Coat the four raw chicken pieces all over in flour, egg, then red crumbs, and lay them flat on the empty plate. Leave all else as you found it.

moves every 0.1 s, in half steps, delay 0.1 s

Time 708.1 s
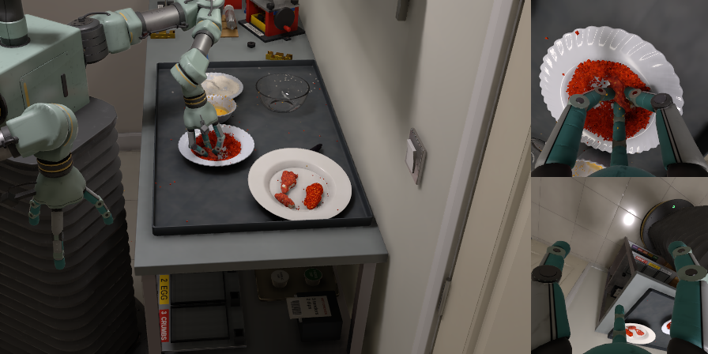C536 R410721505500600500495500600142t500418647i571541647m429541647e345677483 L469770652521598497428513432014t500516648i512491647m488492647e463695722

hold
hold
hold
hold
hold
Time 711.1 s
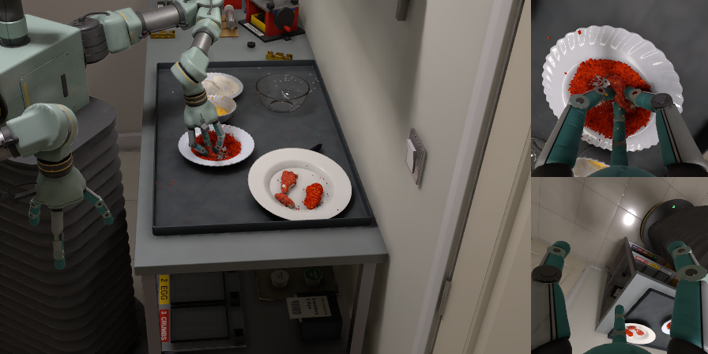C536 R410721505500600500495500600142t500418647i571541647m429541647e345677483 L469769653520598497427513433014t500516648i512491647m488492647e463695723

L508488516510572511500
L508494518511590515500
L509496520512602517500
L511496520512606517500
L511498520511606515500
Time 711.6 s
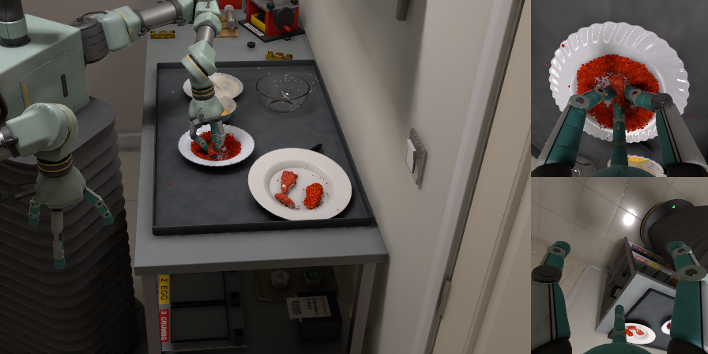C536 R410721505500600500495500600142t500418647i571541647m429541647e345677483 L471767656511599496404510474014t500516648i512491647m488492647e459693726

L508506516511590513500
L504516513510572509500
L501522508506546506500
L497522505
L491514505
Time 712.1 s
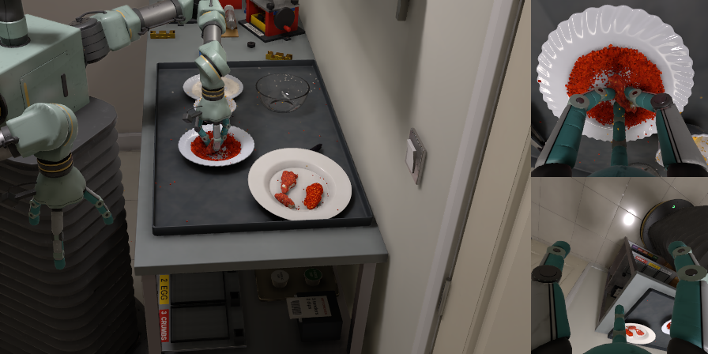C536 R410721505500600500495500600142t500418647i571541647m429541647e345677483 L472769659501600500405501532013t500516648i512491647m488492647e460691726

L483506506
L478502510
L476502510i495505497m506504497
Lt500499498i500502498m502501498
L489500504t500507499i507498499m493497499
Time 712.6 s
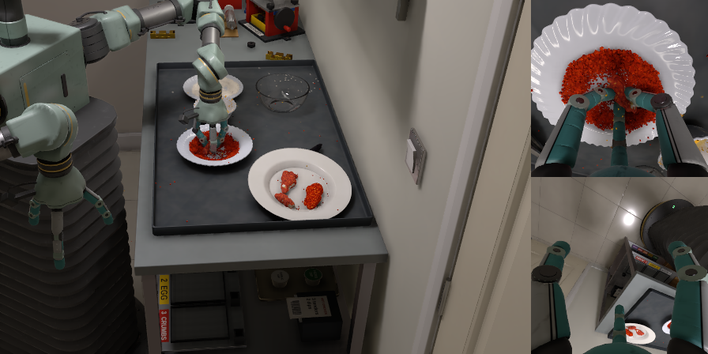C536 R410721505500600500495500600142t500418647i571541647m429541647e345677483 L470771660501600500407501536013t500516648i512491647m488492647e459692727

Lt500512499i512495500m488494499
L496498501t500512499i512495500m488494499
Li510496500m491495500
Lt500503500i504498500m496498500
hold
